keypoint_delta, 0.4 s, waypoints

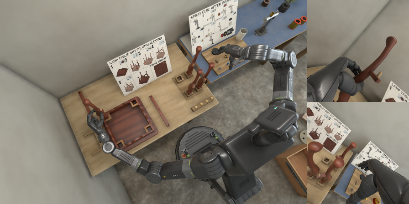R 416 854 535, 0 100 0, -51 0 86, 96, tips 15 -12 123, 21 106 124, 4 106 125, -13 107 122, -28 104 102. L -336 972 255, 10 6 99, 97 22 -11, 24, tips 16 -26 124, 24 -65 125, 6 -65 125, -10 -43 55, -22 -42 50. Base. Camera 1181, 0 95 31, 100 0 0

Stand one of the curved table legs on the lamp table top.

R501500500499500500499500500t500500500 L502508500488499501516505498t502480494i499510497m499509497r500500500l500500500 B500500500
